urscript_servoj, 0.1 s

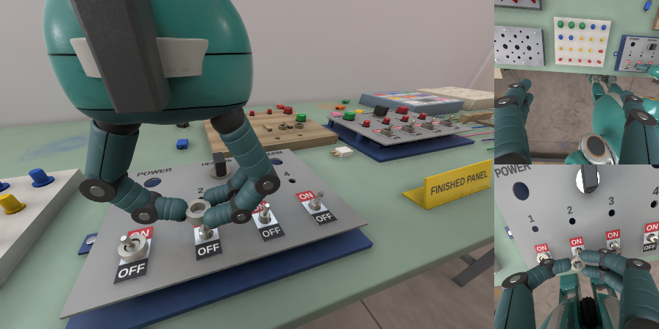R joints 88 36 -70 124 84 -93 -156, 303 -18 64, 0 0 -100, -16 -99 0, 12, tips 0 -15 129, 12 13 131, -12 14 131. L joints 16 138 24 103 -37 99 -59, 306 315 391, 0 0 -100, 0 -100 0, 126, tips 0 75 145, 12 -74 147, -12 -74 147. Torso joints 471. Base. Head -18 33. Camera 193 -27 182, 80 -26 -55, -30 -95 0
servoj([1.5410, 0.6328, -1.2247, 2.1682, 1.4655, -1.6308, -2.7180]) # right
rq_move(232) # right
set_thumb([0.000, -0.015, 0.129]) # right
set_index([0.012, 0.013, 0.131]) # right
set_middle([-0.012, 0.014, 0.131]) # right
servoj([0.2740, 2.4014, 0.4223, 1.7984, -0.6447, 1.7323, -1.0226]) # left
rq_move(0) # left
set_thumb([0.000, 0.075, 0.145]) # left
set_index([0.012, -0.074, 0.147]) # left
set_middle([-0.012, -0.074, 0.147]) # left
set_torso([0.471])
set_base([0.000, 0.000, 0.0000])
set_head([-0.3093, 0.5767])

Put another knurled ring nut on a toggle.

servoj([1.5463, 0.6251, -1.2373, 2.1584, 1.4705, -1.6365, -2.8088]) # right
rq_move(255) # right
set_thumb([0.000, -0.013, 0.128]) # right
set_index([0.012, 0.012, 0.130]) # right
set_middle([-0.012, 0.010, 0.129]) # right
set_head([-0.3093, 0.5745])
